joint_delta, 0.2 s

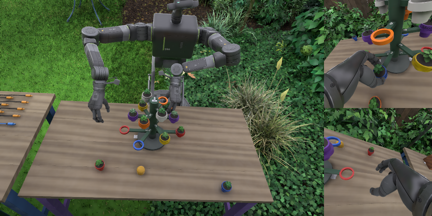R joints 114 61 -109 87 -105 51 -123, 632 -381 143, 7 20 -98, 94 -33 0, 60, tips 15 9 125, 24 84 126, 7 84 126, -10 41 66, -22 39 59. L joints 113 15 -109 104 52 -69 131, 549 -50 131, 16 -37 -91, -94 -35 -2, 41, tips 15 -17 124, 24 -73 126, 6 -73 126, -10 -42 56, -22 -41 51. Torso joints 176. Base. Camera 1329 -135 998, -67 5 -74, 0 100 7

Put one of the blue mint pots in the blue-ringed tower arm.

R500500500500500500500501i500500500m500500500r500500499l500500500 L500500500500500500500501t500501500i500499500m500499500r500500500l500500500 B500500500
